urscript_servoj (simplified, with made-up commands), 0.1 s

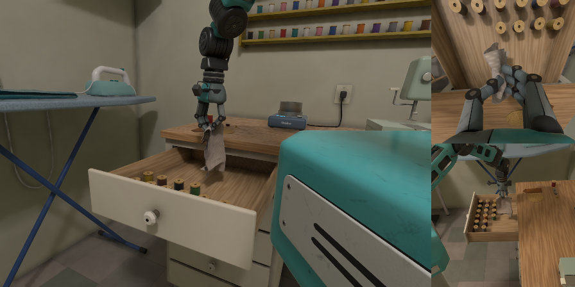R joints -14 59 77 -2 43 -38, 592 154 829, 1 3 -100, 60 80 3, 0, tips 0 -5 120, 19 5 121, 0 10 123, -19 4 121. Camera -28 276 936, 95 -21 -24, -21 -98 4
servoj([-0.2508, 1.0213, 1.3502, -0.0301, 0.7499, -0.6588])
rq_move(255)
set_thumb([0.000, -0.005, 0.120])
set_index([0.019, 0.005, 0.121])
set_middle([0.000, 0.010, 0.123])
set_ring([-0.019, 0.004, 0.121])

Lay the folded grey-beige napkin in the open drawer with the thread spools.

servoj([-0.2894, 1.1061, 1.1668, -0.0329, 0.8455, -0.6163])
set_thumb([0.000, -0.002, 0.118])
set_middle([0.000, 0.004, 0.121])
